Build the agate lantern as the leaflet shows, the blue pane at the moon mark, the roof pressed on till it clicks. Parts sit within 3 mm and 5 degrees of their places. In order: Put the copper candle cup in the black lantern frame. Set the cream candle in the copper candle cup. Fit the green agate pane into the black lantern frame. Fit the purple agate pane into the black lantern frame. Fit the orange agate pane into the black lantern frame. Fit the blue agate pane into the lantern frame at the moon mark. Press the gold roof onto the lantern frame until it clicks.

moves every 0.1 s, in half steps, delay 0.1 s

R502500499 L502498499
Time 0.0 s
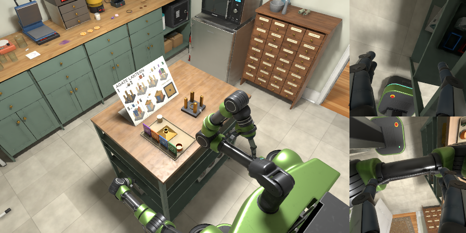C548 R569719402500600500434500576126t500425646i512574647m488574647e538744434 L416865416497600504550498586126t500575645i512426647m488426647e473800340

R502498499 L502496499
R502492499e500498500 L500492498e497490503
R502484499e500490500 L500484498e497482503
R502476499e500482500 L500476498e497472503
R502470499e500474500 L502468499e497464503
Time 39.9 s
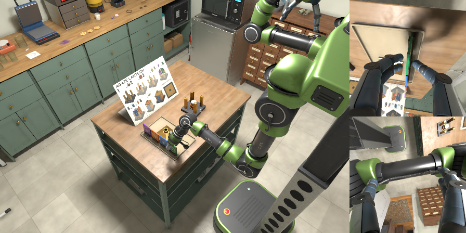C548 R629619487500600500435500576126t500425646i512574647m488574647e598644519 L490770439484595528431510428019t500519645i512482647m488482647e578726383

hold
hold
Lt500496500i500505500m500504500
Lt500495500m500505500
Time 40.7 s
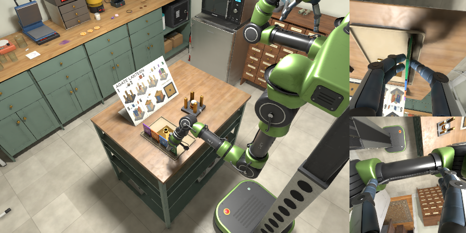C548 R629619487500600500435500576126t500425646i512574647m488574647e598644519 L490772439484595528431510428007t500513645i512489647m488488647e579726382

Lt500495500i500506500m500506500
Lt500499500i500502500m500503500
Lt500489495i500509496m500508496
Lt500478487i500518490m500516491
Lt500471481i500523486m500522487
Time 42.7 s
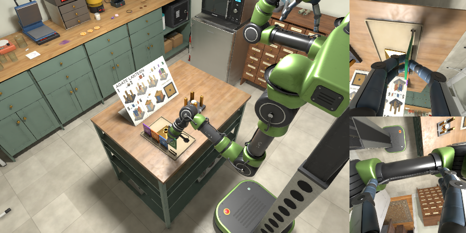C548 R629619487500600500435500576126t500425646i512574647m488574647e598644519 L490752440484594529431510428000t500508644i512493646m488492646e575726385

L517430556501520504500
L523452575501530506500
L525464584502538509500
L528476589504544509500
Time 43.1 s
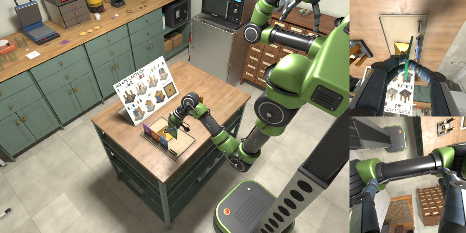C548 R629619487500600500435500576126t500425646i512574647m488574647e598644519 L492739448484594530424508436000t500508644i512493646m488492646e570725390

L528482589504544509500
L528488589504544509500
L526490590504546507500
L526492590504546507500
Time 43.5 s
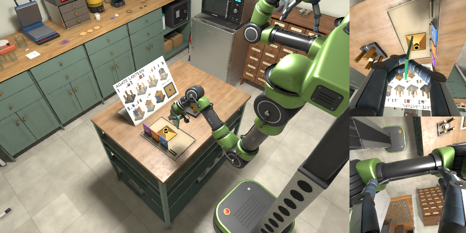C548 R629619487500600500435500576126t500425646i512574647m488574647e598644519 L497736464488593535410504457000t500508644i512493646m488492646e569725394

L526492590505546505500
L527492591503546505500t500474484m500523487
L527490593503546503500
L525490592501546502500
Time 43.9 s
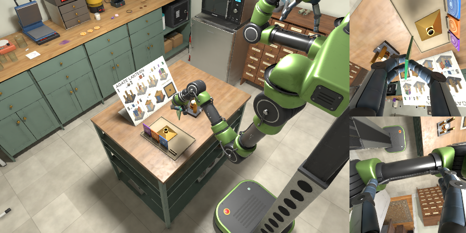C548 R629619487500600500435500576126t500425646i512574647m488574647e598644519 L501735480495592539401502484000t500508644i512493646m488492646e567723399

L525490592500546500500
L526490590500546500500
L525490592500544498500
L525490592499544496500
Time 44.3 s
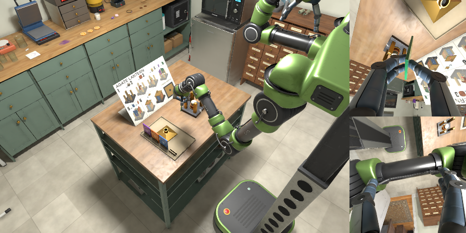C548 R629619487500600500435500576126t500425646i512574647m488574647e598644519 L506734496505592538401501511000t500508644i512493646m488493646e563720408

L525490592499546496500
L525492592498546493500
L525496592498544493500
L527504595498544493500
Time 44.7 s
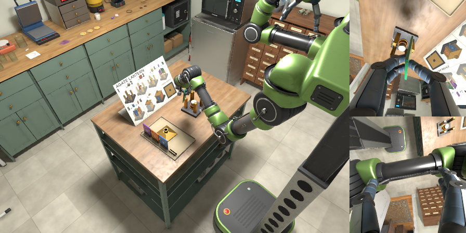C548 R629619487500600500435500576126t500425646i512574647m488574647e598644519 L510733513518592534407504538000t500508644i512493646m488493646e558715419

L526512597499542494500
L523526584499532494500
L518536564501522496500
L512536536
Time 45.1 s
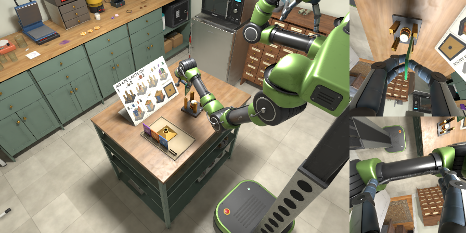C548 R629619487500600500435500576126t500425646i512574647m488574647e598644519 L515735529529592526420509559000t500508644i512493646m488493646e553707431

L508530516500504498500
L503518503
hold
L500500498502500500500
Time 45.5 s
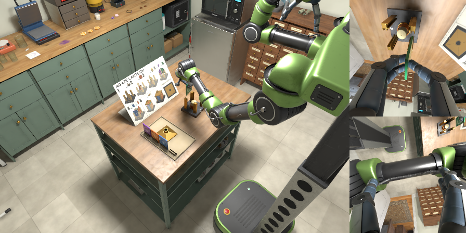C548 R629619487500600500435500576126t500425646i512574647m488574647e598644519 L516741534532592524423510563000t500508644i512493646m488493646e552704434

hold
L500498498
hold
L501502496498500500500t500475485
L499510496497502497500
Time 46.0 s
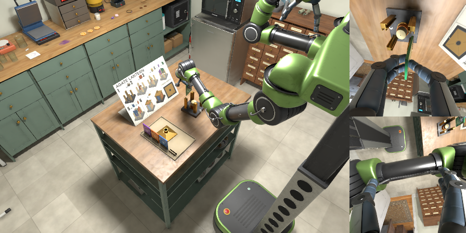C548 R629619487500600500435500576126t500425646i512574647m488574647e598644519 L516741534532591525423510563000t500508644i512493646m488493646e552704434

L499516496497502495500
L499518498
L501516496
L499512496
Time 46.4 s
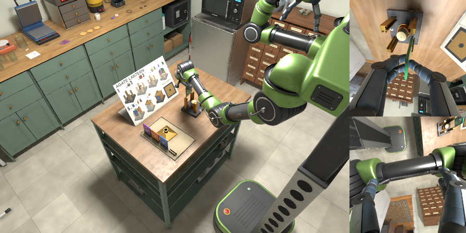C548 R629619487500600500435500576126t500425646i512574647m488574647e598644519 L516744534534591523424512563000t500508644i512493646m488493646e551704435

L499510494498500501500
L501510496
L502512499495500503500
L505516503495500505500
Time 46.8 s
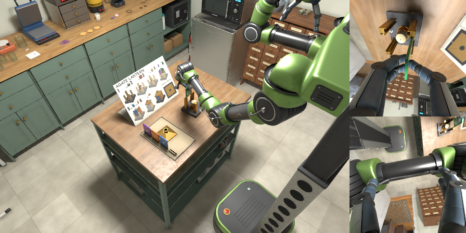C548 R629619487500600500435500576126t500425646i512574647m488574647e598644519 L516746534534592522424513563000t500508644i512493646m488493646e551704434

L505522503492500506500
L507530506490500508500
L505540503492500506500
L505550503495500505500
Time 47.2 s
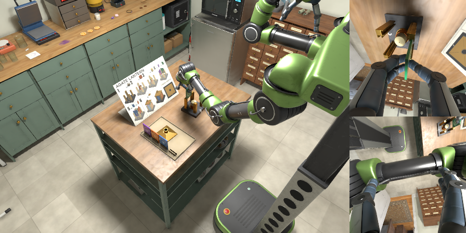C548 R629619487500600500435500576126t500425646i512574647m488574647e598644519 L516751535530594517423513563000t500508644i512493646m488493646e552703436

L504560499
L502564499
L501558496
L501546496
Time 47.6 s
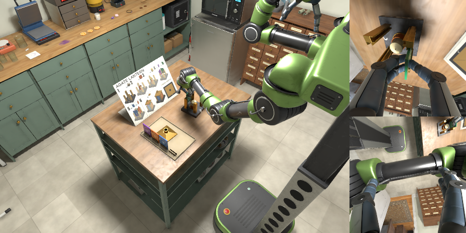C548 R629619487500600500435500576126t500425646i512574647m488574647e598644519 L517761535529594516423513563000t500508644i512493646m488493646e553702437

L501532496
L500520498
L500510498
hold
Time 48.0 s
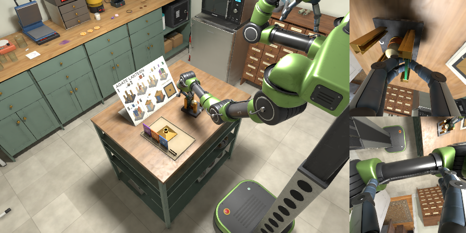C548 R629619487500600500435500576126t500425646i512574647m488574647e598644519 L517767535529594516423513563000t500508644i512493646m488493646e552702438

hold
hold
Lt500487494i500513494m500513494
Lt500501500i500501500m500501500
Lt500501500i500499500m500499500
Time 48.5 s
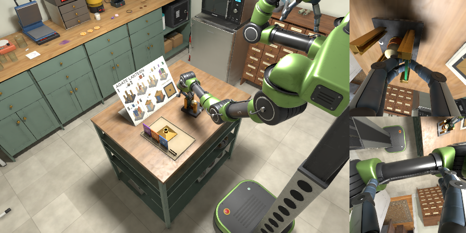C548 R629619487500600500435500576126t500425646i512574647m488574647e598644519 L517767535529594516423513563000t500509645i512493647m488493646e552702438

Lt500502500i500497500m500497500
Lt500503500i500496500m500496500
Lt500505500i500493500m500494500
Lt500506500
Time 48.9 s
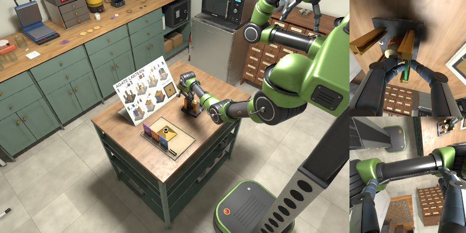C548 R629619487500600500435500576126t500425646i512574647m488574647e598644519 L517768535529594516423513563006t500512645i512489647m488489647e552702438

Lt500503501i500496500
hold
hold
L501496496
L501490496
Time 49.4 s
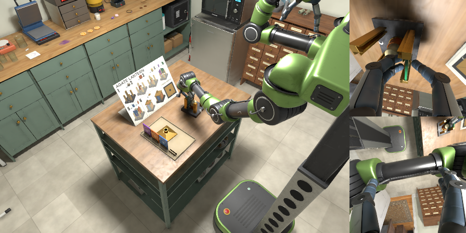C548 R629619487500600500435500576126t500425646i512574647m488574647e598644519 L517767535529594516423513563015t500516646i512484647m488485647e552702438

L501470496t500502500i500498500m500498500
L499440496
L492420490501496502500m500498500
L480414479503488503500
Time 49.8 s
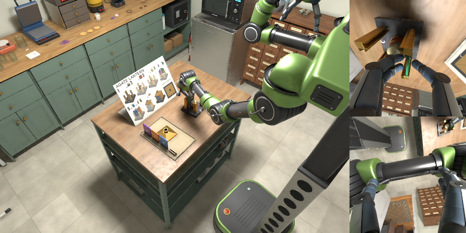C548 R629619487500600500435500576126t500425646i512574647m488574647e598644519 L517763535529594516423513562017t500517646i512483647m488484647e553702437

L468428463506478508500
L456444452508468510500
L448464442510462511500
L445476439512458511500
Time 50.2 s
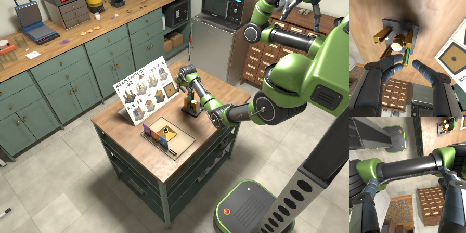C548 R629619487500600500435500576126t500425646i512574647m488574647e598644519 L512750530523595522416508554019t500518646i512482647m488483647e554706432

L443488439512458511500
L443494439512456511500
L441500438510456509500
L441502438511456507500
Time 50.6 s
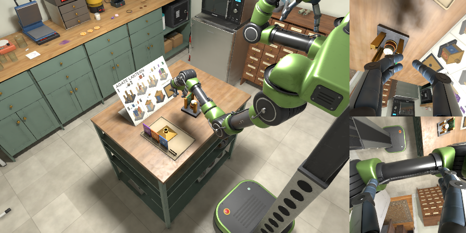C548 R629619487500600500435500576126t500425646i512574647m488574647e598644519 L501748521510594533405499531019t500518646i512482647m488483647e556712423

L439506438511456507500
L439508438509454504500
L437510437510454502500
L437510437508454500500
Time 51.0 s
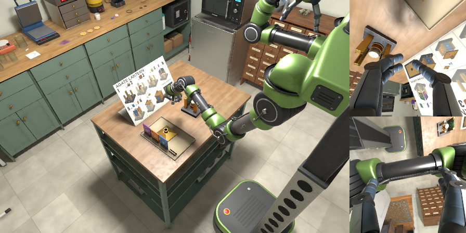C548 R629619487500600500435500576126t500425646i512574647m488574647e598644519 L490748510497592540400494505019t500518646i512482647m488483647e557716416

L437512437506454499500
L437512437505454497500
L435512435505454495500
L435510437504454493500
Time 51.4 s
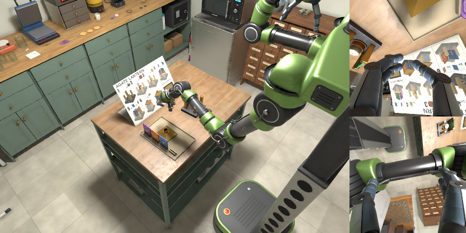C548 R629619487500600500435500576126t500425646i512574647m488574647e598644519 L479751500486590542403496477019t500518646i512482647m488483647e556717413

L435510435504454491500
L435510437502454490500
L435512435503456488500
L433512437503456486500
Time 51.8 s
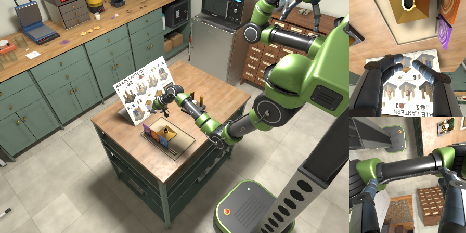C548 R629619487500600500435500576126t500425646i512574647m488574647e598644519 L467753489480590540412502452019t500518646i512482647m488483647e552716412

L435518437503460486500
L436526439502468490500
L450530451499478494500
L469528468
